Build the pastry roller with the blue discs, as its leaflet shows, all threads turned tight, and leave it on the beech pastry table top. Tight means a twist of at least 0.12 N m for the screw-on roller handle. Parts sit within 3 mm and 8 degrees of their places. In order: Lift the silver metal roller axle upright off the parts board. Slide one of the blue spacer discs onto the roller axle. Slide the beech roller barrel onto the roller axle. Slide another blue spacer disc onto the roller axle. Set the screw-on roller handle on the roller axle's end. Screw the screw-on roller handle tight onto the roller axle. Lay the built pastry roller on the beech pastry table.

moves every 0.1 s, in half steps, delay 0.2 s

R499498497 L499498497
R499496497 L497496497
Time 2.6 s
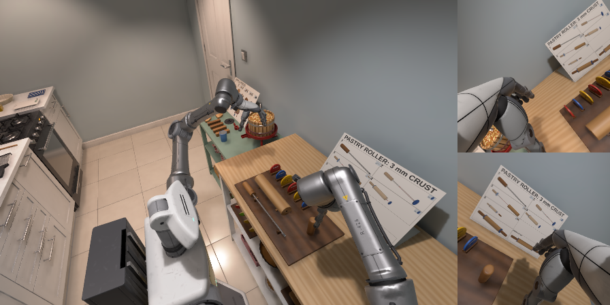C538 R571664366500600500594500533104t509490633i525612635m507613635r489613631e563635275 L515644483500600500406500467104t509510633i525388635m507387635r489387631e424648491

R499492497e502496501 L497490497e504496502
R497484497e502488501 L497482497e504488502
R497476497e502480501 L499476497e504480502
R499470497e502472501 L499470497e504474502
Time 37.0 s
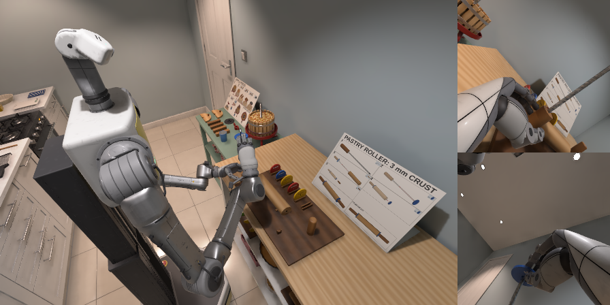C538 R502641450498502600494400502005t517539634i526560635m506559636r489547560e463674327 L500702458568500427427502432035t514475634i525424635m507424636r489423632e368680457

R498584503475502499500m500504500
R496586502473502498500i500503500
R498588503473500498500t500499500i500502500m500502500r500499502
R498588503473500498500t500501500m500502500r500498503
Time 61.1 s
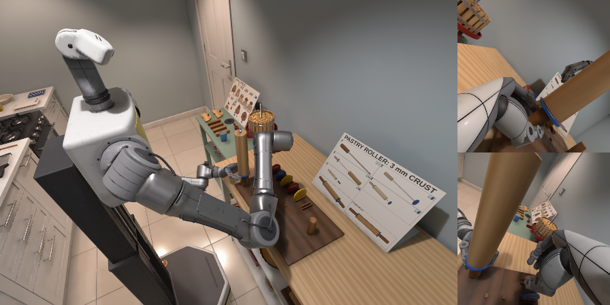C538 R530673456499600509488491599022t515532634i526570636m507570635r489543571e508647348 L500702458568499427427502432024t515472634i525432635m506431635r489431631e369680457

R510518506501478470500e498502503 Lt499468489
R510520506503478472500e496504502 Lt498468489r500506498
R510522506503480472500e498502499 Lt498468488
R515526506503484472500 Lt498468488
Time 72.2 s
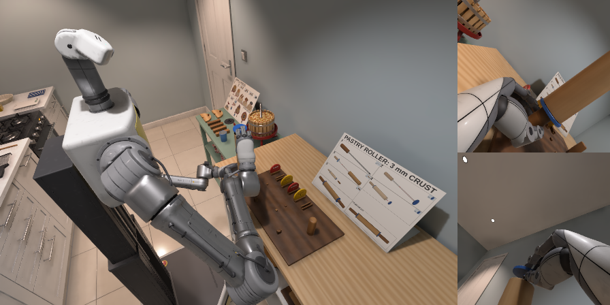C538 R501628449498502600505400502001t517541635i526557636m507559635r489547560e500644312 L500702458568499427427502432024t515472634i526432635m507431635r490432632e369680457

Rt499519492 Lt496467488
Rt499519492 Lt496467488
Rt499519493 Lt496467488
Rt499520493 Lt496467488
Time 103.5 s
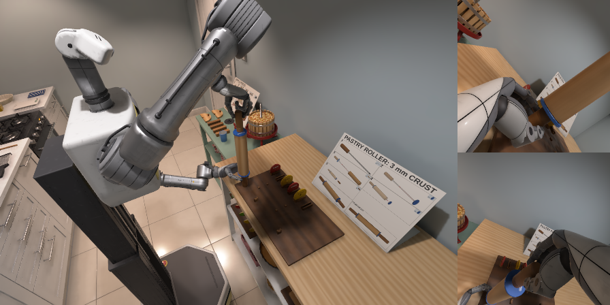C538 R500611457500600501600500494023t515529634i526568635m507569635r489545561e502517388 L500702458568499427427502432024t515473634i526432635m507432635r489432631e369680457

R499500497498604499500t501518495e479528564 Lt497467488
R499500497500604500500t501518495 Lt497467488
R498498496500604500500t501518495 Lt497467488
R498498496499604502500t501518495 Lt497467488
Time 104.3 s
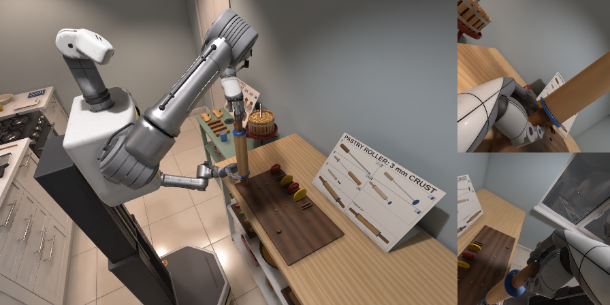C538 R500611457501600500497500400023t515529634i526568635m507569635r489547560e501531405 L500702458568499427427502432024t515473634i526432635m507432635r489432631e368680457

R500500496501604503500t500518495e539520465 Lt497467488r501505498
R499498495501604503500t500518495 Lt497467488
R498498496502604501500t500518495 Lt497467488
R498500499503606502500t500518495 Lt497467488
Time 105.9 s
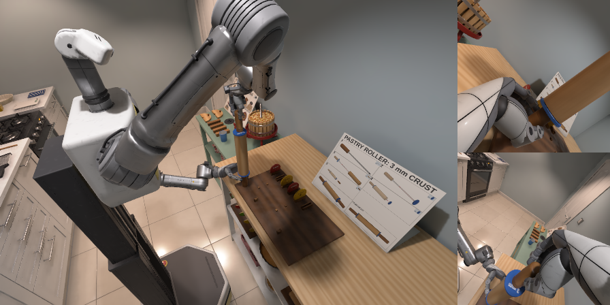C538 R499611457500600499466501594023t515529634i526568635m508569635r489547560e508515361 L500702458568499427427502432024t515472634i526432635m507431635r489432632e369680457

R499498497501500498500t500518495 Lt497467488
Rt500514497i499495499m499492497 Lt497467488
Rt500505499i500498500m500497499 Lt497467488
Rt500499500i500501500m500501500 Lt498467488
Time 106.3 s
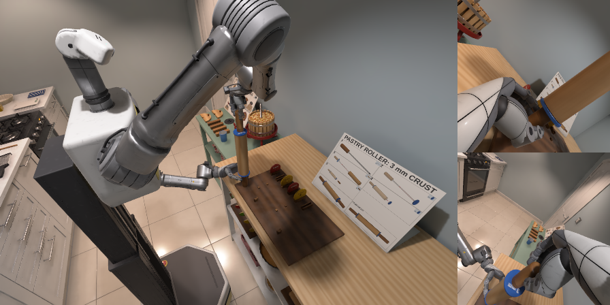C538 R500611457500600500466500594023t515529634i526568635m507569636r489547560e508514361 L500702458568499427427502432024t515472634i526432635m507431635r489432631e368680457

Lt498467488
Ri500501500m500501500 Lt498467488
Rt500499500i500501500m500501500 Lt498467488
Rt500497500i500503500m500503500 Lt498467488
Rt499496500i500504500m500503500 Lt498467488
Rt500498500i500503500 Lt498467488
Rt500501500i500503500m500502500r500498505 Lt498467488
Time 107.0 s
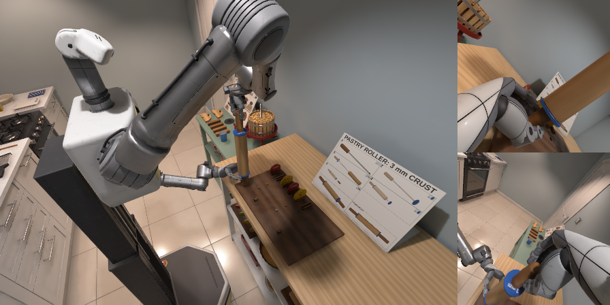C538 R500611457500600500466500594032t514525634i526572635m507573636r489547560e508514361 L500702458568499427427502432024t515473634i526432635m507432635r489432631e369680457

R498500499500492500500r500497507 Lt498467488
R496500500500458500500t500498500i500505500m499504500r500497507 Lt498467488
R496500500500420500500t499495500i500506500m499506500r500499506 Lt498467488
R500500500500400500500t499496500e533556547 Lt498467488
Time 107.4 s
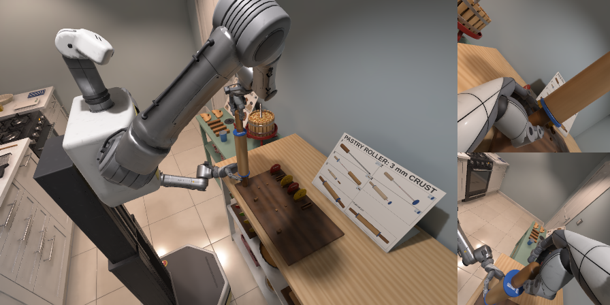C538 R499611457500600500455500589034t514525634i526575636m507576636r489544567e510517361 L500702458568499427427502432024t515472634i526432635m507431635r489432631e369680457

R501500498499394502500r500500503 Lt498467488r500505498
R498498499497394501500 Lt498467488
R496498500498396499500 Lt498467488
R496498500498396499500 Lt498467488
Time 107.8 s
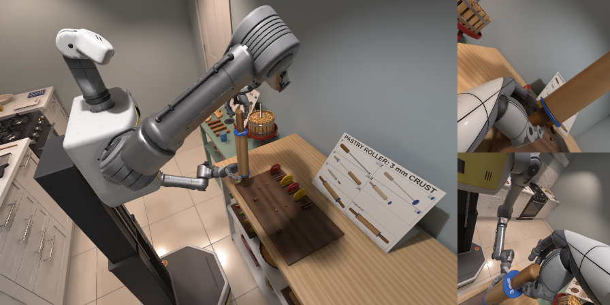C538 R500611457501600501403500525043t514521634i526580636m507581636r489544571e516528373 L500702458568500427427502432024t515473634i526432635m507432635r489432631e368680457

R498500499497396501500e479532595 Lt498467488r500504499
R499500497497396501500 Lt498467488
R498498499498396499500 Lt498467488
R498498499498396496500 Lt498467488
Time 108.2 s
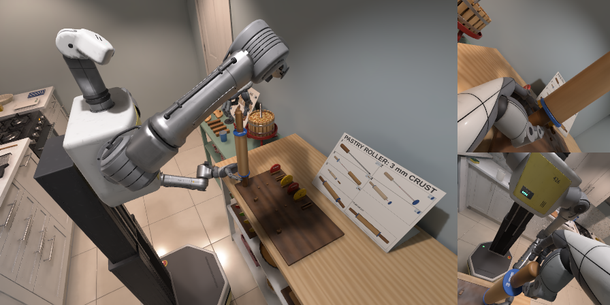C538 R500611457499600501408500460043t514521634i526580636m507581636r489544571e513534390 L500702458568499427427502432024t515473634i526432635m507431635r489431631e368680457

R498498499498394496500e455498564 Lt498467488r500505499
R497498498497394498500 Lt498467488
R498498496497396498500 Lt498467488
R499498497499396497500e465470521 Lt498467488
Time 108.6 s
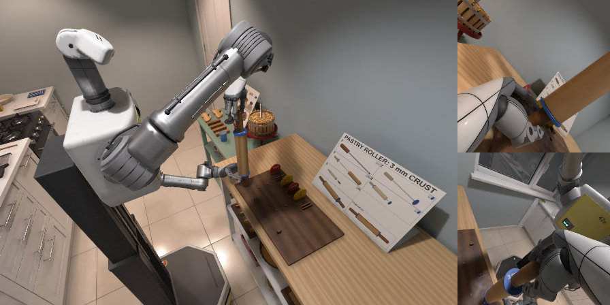C538 R500611457499600501462500407043t514521634i526580636m507581636r489544571e505534402 L500702458568499427427502432024t515473634i526432635m507431635r489432632e368680457

R499498497499396497500 Lt498467488r500506498
R499496497499394497500 Lt498467488i497517494
R499496497499394497500 Lt498467488
R499498497501396498500e492460470 Lt499467488
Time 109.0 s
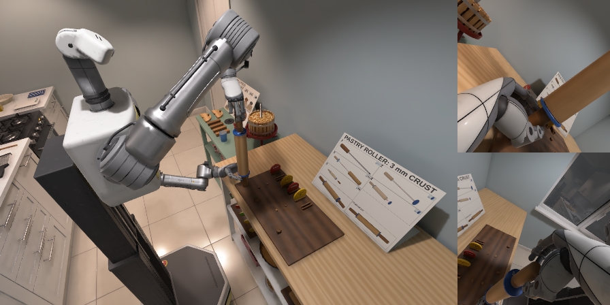C538 R500611457500600500546500411043t514521634i526580636m507581636r489544571e499528404 L500702458568499427427502432024t515472634i525432635m507431635r489432632e369680457

R499498497500396500500 Lt499467488
R499496497500396500500 Lt499467488i498518493
R499496497501396498500 Lt499467488
R499496497501396498500e526480427 Lt499467488
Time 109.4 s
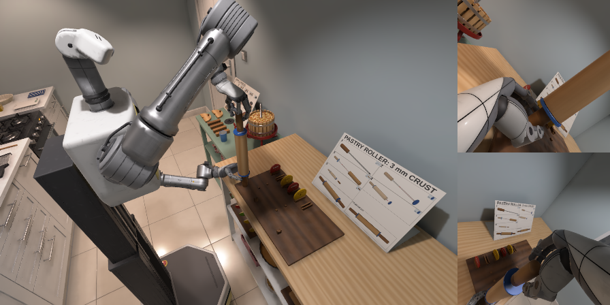C538 R500611457499600500591501459043t514521634i526580636m507581636r489544571e500520396 L500702458568499427427502432025t515472634i525432635m507431635r489432632e369680457

R499498497500396500500 Lt499467488
R499498497502396501500 Lt499467488
R499498497502396501500e553518401 Lt499467488
R499498497502394501500 Lt499467488i497517494
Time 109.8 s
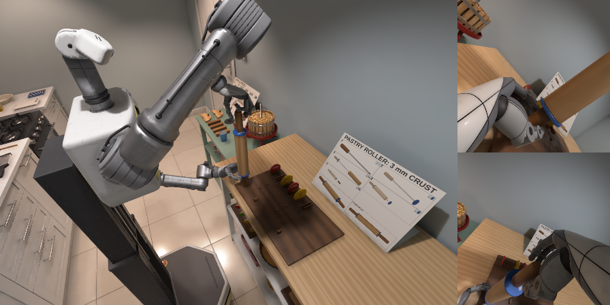C538 R500611457500600499594501534043t514521634i526580636m507581636r489544571e507519379 L500702458568499427427502432024t515473634i526432635m507431635r489432632e369680457

R498498496502396501500t500502500i499498500m500498500 Lt499467488
R499498497503402502500 Lt499467488
R498498499503408502500i500499500 Lt499467488
R500498500503436502500e535558453 Lt499467488
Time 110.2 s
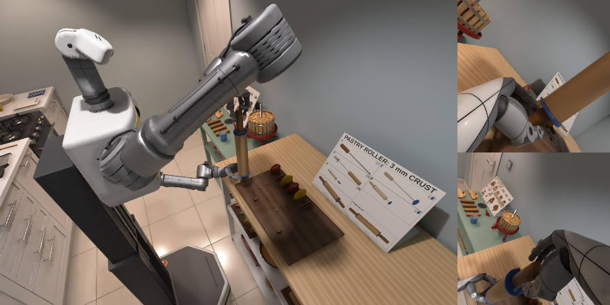C538 R500611457500600498546501589041t514522634i525579636m506580636r489544571e518528360 L500702458568499427427502432025t515472634i525432635m507431635r489432632e369680457

R500498500503472502500 Lt499467488
Lt499467488r500505499
R497498501502498501500 Lt499467488
Lt499467488m499511495
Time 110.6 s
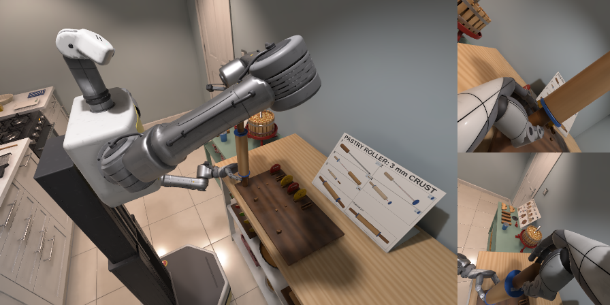C538 R500611457500600500518500598040t514523634i526579636m506579636r489544571e522535354 L500702458568500427427502432025t515472634i525432635m507431635r489432632e368680457

Lt499467488r500506498
Lt499467488
Lt499467488
R496498500t500501500i500499500m500498500 Lt499467488
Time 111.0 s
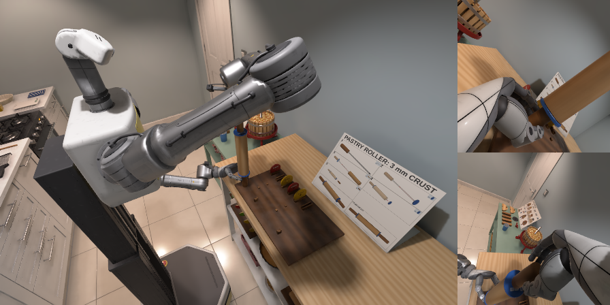C538 R500611457500600500518500598040t514523634i526579636m506579636r489544571e522535354 L500702458568499427427502432024t515472634i525432635m507432634r489432632e369680457

Rt501505500i500495500m500495500 Lt499467488
Rt501506500m500494500 Lt499467488
Rt501506500i500494500m500494500 Lt499467488
Rt501505500i500494500m500494500 Lt499467488
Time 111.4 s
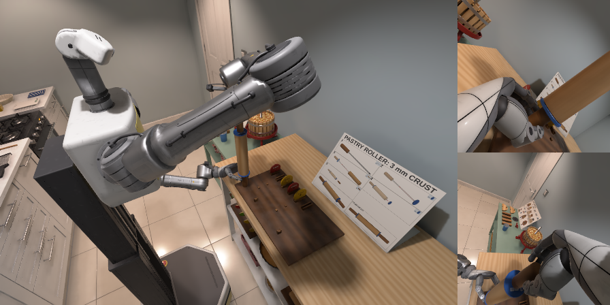C538 R500611457500600500518500598032t515527635i526575636m506575636r489544571e522535354 L500702458568499427427502432024t515472634i525432635m507432634r489432632e369680457

Rt501505500i500494500m500494500 Lt499467488
Rt500500499i500494500m500499499 Lt499467488
Rt500500499i500494500 Lt499467488
Rt501508498i499498499m500495498 Lt499467488
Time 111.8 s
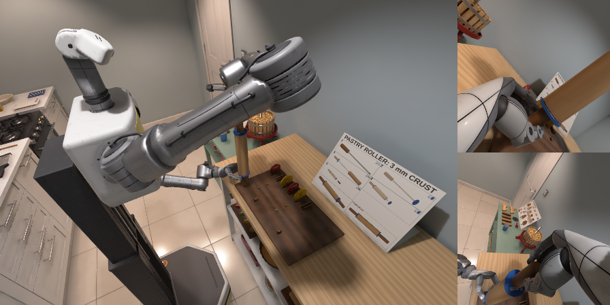C538 R500611457500600500518500598025t515528635i526569636m506571636r489544571e522535354 L500702458568499427427502432024t515472634i525432635m507432634r489432632e369680457

Rt502516497i499496498m500492498r500500497 Lt499467488
R498500499500502500500t502517496 Lt499467488
R498500499500528500500t502515496i499495498r500500497 Lt499467488
R498500499498562499500t501515496i499494498m500492497r500500497 Lt499467488
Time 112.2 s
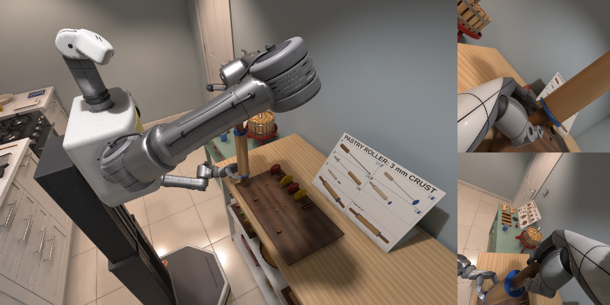C538 R500611457500600500518500598023t515530634i526568635m507570636r489544569e522535354 L500702458568499427427502432024t515472634i525432635m507432634r489432632e369680457

R496500500498586499500t501516496i499493498m500490497r500500497 Lt499467488m499510496
R496500502498598499500t502518495m500490496r500500497e445436586 Lt499467488
R499498502499604497500t502519495i498492498m499489496r500501497 Lt499467488
R500500500499606497500t502519495r500501497 Lt499467488
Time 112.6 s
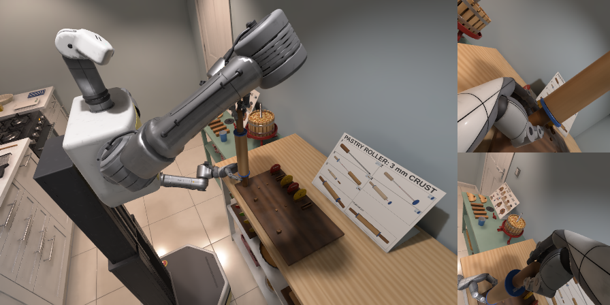C538 R500611457499600500568501574023t515530634i526568635m507570636r489544565e514523366 L500702458568499427427502432024t515472634i525432635m506431635r489432632e369680457

R498500499499606497500t502519495r500501497e447478601 Lt499467488
R497498498498604499500t502519495 Lt499467488
R497498498498604499500t502519495r500501498 Lt499467488
R499500497498604499500t502519495e465516579 Lt499467488
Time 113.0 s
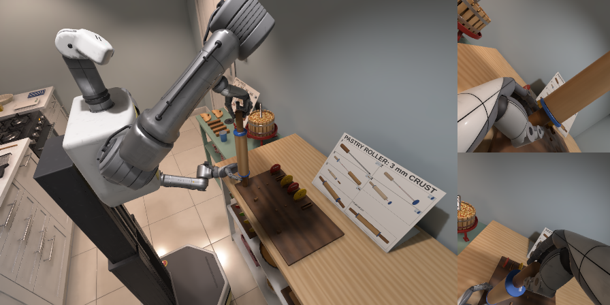C538 R500611457499600501600501506023t515530634i526568635m506570636r489545562e503517386 L500702458568499427427502432025t515472634i525432635m506431635r489432632e369680457

R499500497498606499500t502519495r499501499 Lt499467488
R498500496498606499500t501519495 Lt499467488
R498500496498604499500t501519495 Lt499467488
R497500498499604502500t501519495r500501500e503540539 Lt499467488
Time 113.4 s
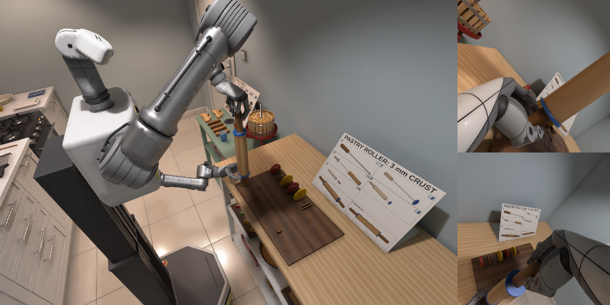C538 R500611457500600501575500434023t515530634i526568635m506570636r489546560e498522400 L500702458568499427427502432025t515473634i525432635m506431635r489432632e369680457

R499500497499604502500t501519495 Lt499467488r499506498
R499500497500604500500t501519495 Lt499467488
R498500496500604500500t501519495 Lt499467488
R498500496502604501500t501519495e531532486 Lt499467488
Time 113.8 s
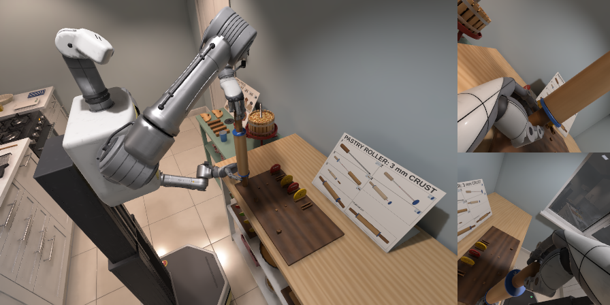C538 R500611457501600500509500400023t515530635i526568635m506570636r489547560e500530405 L500702458568499427427502432025t515473634i525432635m506432635r489432632e369680457

R500500496502604501500t501519495 Lt499467488i498517494
R500500496502604501500t501519495 Lt499467488
R499500497501606503500t501519495e542510448 Lt498467488
R499500497501604503500t501519495 Lt498467488
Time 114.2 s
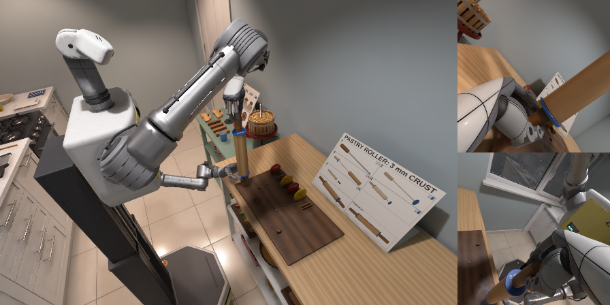C538 R499611457501600500438501422023t515530635i526568635m506570636r489547560e507535400 L500702458568499427427503432024t515473634i525432635m506431635r488432632e368680457

R499500497502604501500t501519495 Lt498467488
R499500497503606502500t501519495e531482416 Lt498467488
R499500497503606502500t501519495 Lt498467488
R499500497503604502500t500519495 Lt498467488
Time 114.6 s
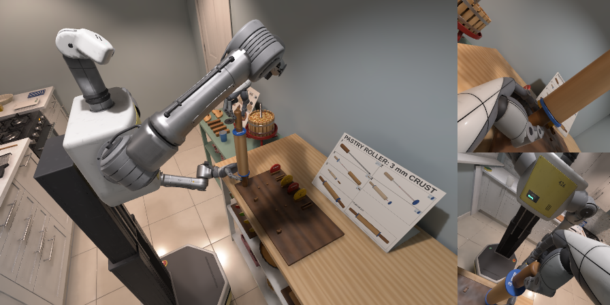C538 R499611457501600499401501487023t515530635i525568635m506570636r489547560e514532386 L500702458568499427427502432024t515472634i525432635m506431635r488432632e368680457

R499500497502604501500t500519495 Lt498467488
R499500497503606499500t500518495 Lt498467488
R499500497504606500500t500519495e482450432 Lt498467488
R498500499504604500500t500519495 Lt498467488
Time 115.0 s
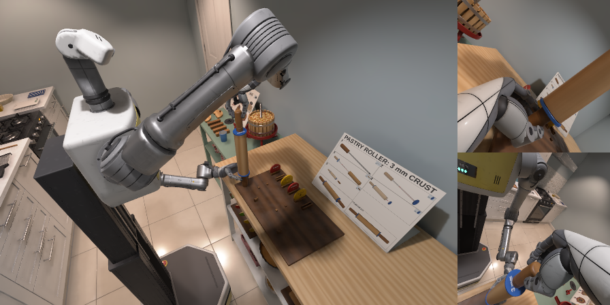C538 R500611457501600498420501560023t515530635i525568635m506570636r489547560e514524368 L500702458568499427427502432024t515472634i525432635m506431635r488432632e368680457

R499500497503586499500t500519495 Lt498467488
R499498497503546499500t500519495 Lt498468488
Rt500518495 Lt498468488
R500500500t500518495 Lt498468488
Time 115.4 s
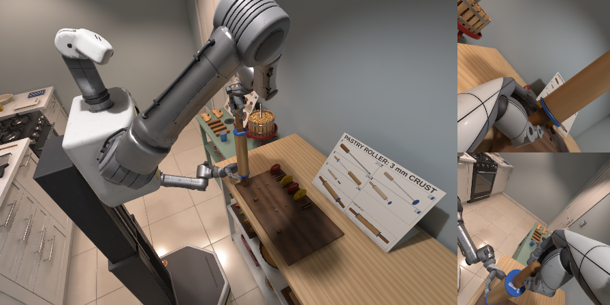C538 R499611457500600500466500594023t515530635i525568635m506570636r489547560e508514362 L500702458568499427427502432024t515472634i525432635m506431635r488432632e369680457

Rt500518495 Lt498468488
Rt500510498i500496499m500494498 Lt498468488
Rt500501500i500499500m500499500 Lt498468488
Rt500499500i500501500m500501500 Lt498468488
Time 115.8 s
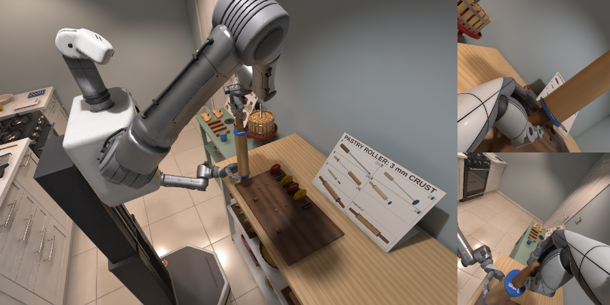C538 R500611457500600500466500594023t515530635i526568636m506570636r489547560e508514361 L500702458568499427427502432024t515472634i525432635m506431635r488432632e369680457

Lt498468488
Rt500500499i500501500m500501500 Lt498468488
Rt500499500i500502500m500501500 Lt497468488
Rt499496500i500505500m500505500 Lt497468488
Rr500498505 Lt497468489
Rt500499500m500502500r501497507 Lt497468489
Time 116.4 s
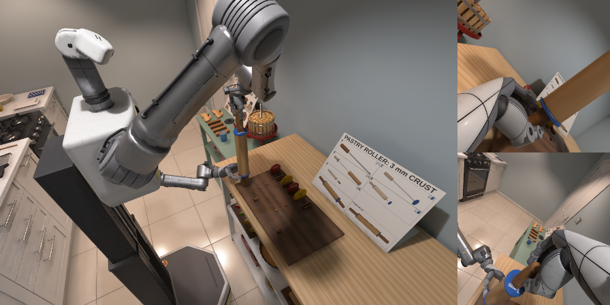C538 R500611457500600500466500594029t515527635i526571636m506573636r489547560e508515361 L500702458568499427427502432024t515472634i525432635m506431635r488432632e369680457

Rr501497507 Lt497468488r501506498
R498498499500482500500t500500499i500502500m501501500r500499506 Lt497468488
R498498499500440500500t499496500i500506500m501505500 Lt497468488
R498500499500408500500t499495500 Lt497468488
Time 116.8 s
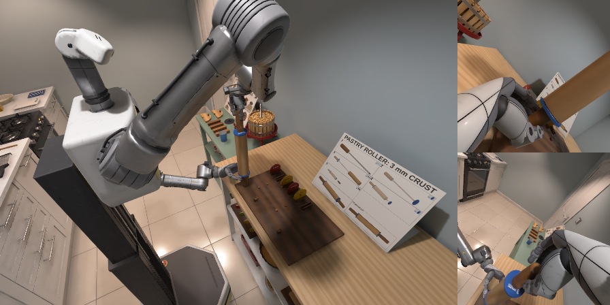C538 R500611457500600500462500592034t514525635i526575636m506576636r490543568e509515361 L500702458568499427427502432025t515472634i525432635m506431635r489432632e369680457

R500500500500398500500r500500501 Lt497468488
R500500500498396499500 Lt497468488r500505498
R496498500497396501500 Lt497468489
R496498500497396501500 Lt497468489
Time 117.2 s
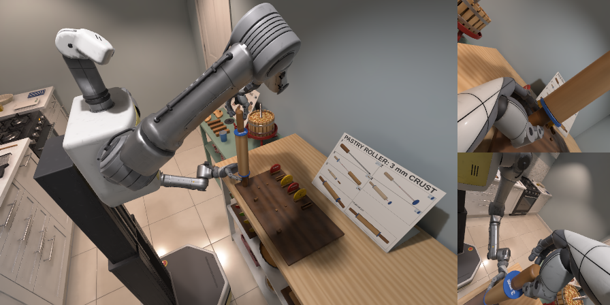C538 R500611457501600501411500545044t514521635i526580636m507580636r489544571e516527370 L500702458568499427427502432025t515472634i525432635m506431635r489432631e369680457

R497498501498396499500e484534595 Lt497468488
R498500499498394499500 Lt497468488
R497498498498394499500 Lt497468488
R497498498498396499500e462514580 Lt497468488
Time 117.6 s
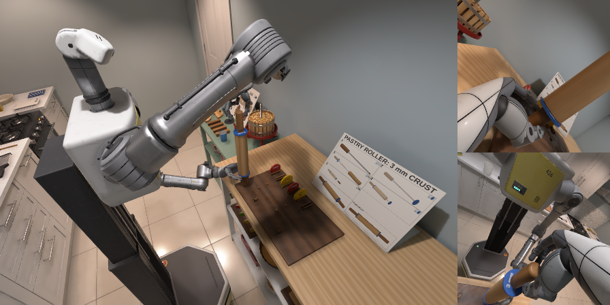C538 R500611457500600501405501470044t514520635i526580636m507580636r489544571e514534388 L500702458568499427427502432025t515472634i525432635m506431635r489432631e369680457

R498498499497396498500 Lt497468488
R497498498497396498500 Lt497468488
R497498498497396498500e459486546 Lt497468488
R499498497499396497500 Lt497468488
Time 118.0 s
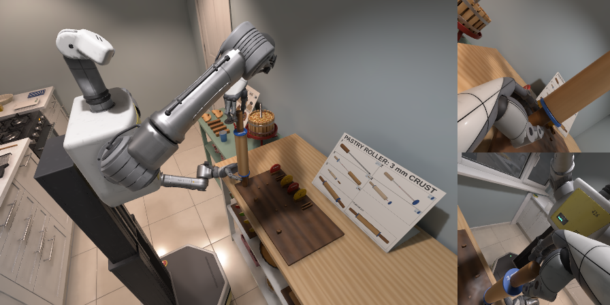C538 R500611457499600501452500412044t514520635i526580636m507580636r489544571e507535401 L500702458568499427427502432025t515472634i525432635m506431635r489432631e368680457

R499498497499394497500 Lt497468488
R499498497499394497500e469464505 Lt497468488
R498498499499394497500 Lt497468488
R498496499499396497500 Lt497468488
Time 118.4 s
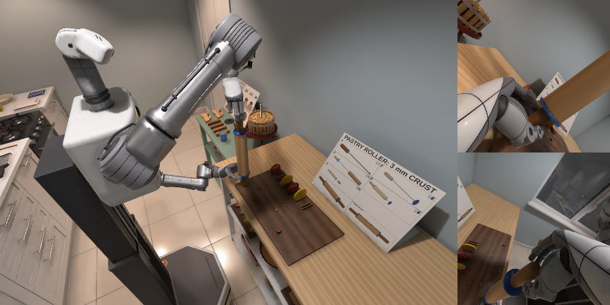C538 R500612457499600500526501404044t514520635i526580636m507580636r489544571e500529404 L500702458568499427427502432024t515472634i525432635m506431635r489432631e369680457

R499496497501396498500 Lt497468488
R499498497500396500500e506464455 Lt497468489
R499498497500396500500 Lt497468489
R499496497501396498500 Lt497468488
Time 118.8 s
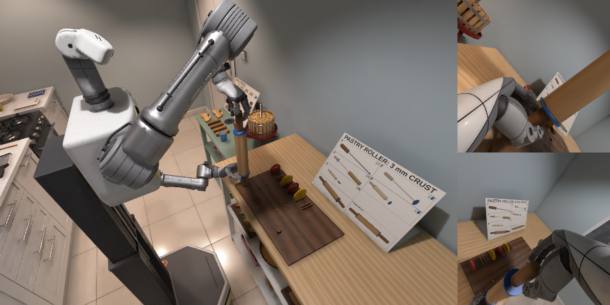C538 R500612457500600500586500449044t514520635i526580636m507580636r489544571e499521398 L500702458568499427427502432024t515472634i525432635m506431635r489432631e369680457

R499496497501396498500 Lt497468488
R498498499500394500500e539496414 Lt497468488
R497498498502394501500 Lt497468489
R497498498502396501500 Lt497468488r500504499
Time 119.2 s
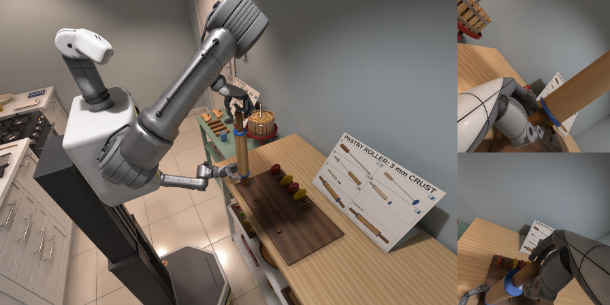C538 R500612457500600499597500523044t514520635i526580636m507580636r489544571e505518383 L500702458568499427427502432025t515472634i525432635m506431635r489432631e369680457

R498498496502396501500e557538399 Lt497468488
R499498497502398501500t500502500i500498500m500498500 Lt497468489
R499498497502404501500 Lt497468489r500505499
R498498499502416504500 Lt497468489i498518493
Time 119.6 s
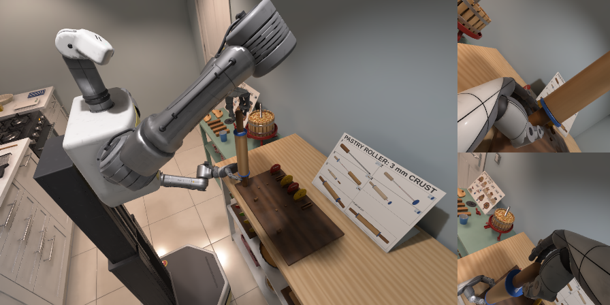C538 R500611457501600499554501584043t514521635i526580636m507580636r489544571e516525363 L500702458568499427427502432024t515472634i525432635m506431635r489431631e369680457

R500498500502450504500 Lt497468489
R500498500503482502500 Lt497468488
Lt497468489i497517494
Lt497467489
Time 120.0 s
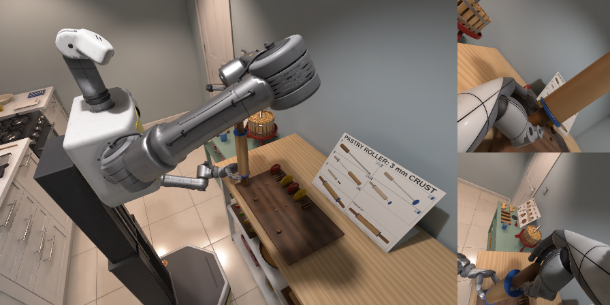C538 R500611457501600500518500598040t514522635i526578636m507579636r489544571e522535354 L500702458568500427427502432024t515473634i526432635m506432635r489432632e368680457

Lt497468489r500506498
Lt497468489
Lt497468488
Rt500502500i500499500m500498500 L498502499t497468488r500505498
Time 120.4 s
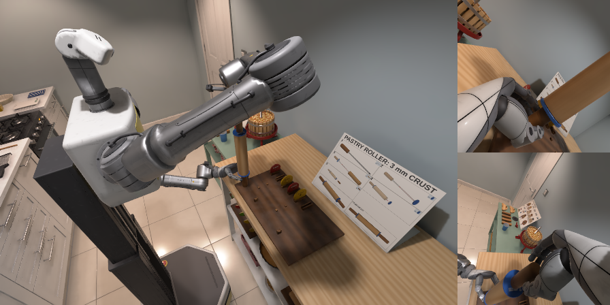C538 R500611457500600500518500598040t514522635i526578636m507579636r489544571e522535354 L500702458568499427427502432025t515473634i526432635m506432635r489432632e369680457

R497500498t501505500i500495500m500495500 Lt497467488
Rt501506500i500494500m500494500 Lt497468489
Rt501506500i500494500m500494500 Lt497468489
Rt501506500i500494500m500494500 Lt497468488
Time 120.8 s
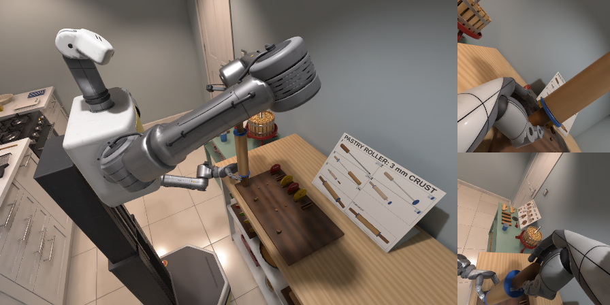C538 R500611457500600500518500598030t515527635i526573636m507573636r489544571e522535354 L500702458568499427427502432024t515472634i526432635m506431635r489432631e368680457

Rt500503500i500494500m500494500 Lt497468488
Rt500500499i500494500m500499499 Lt497468488r500504499
Rt501505499i500498500m500497499 Lt497468488
Rt502513497i499497499m499495498r500500499 Lt497468488
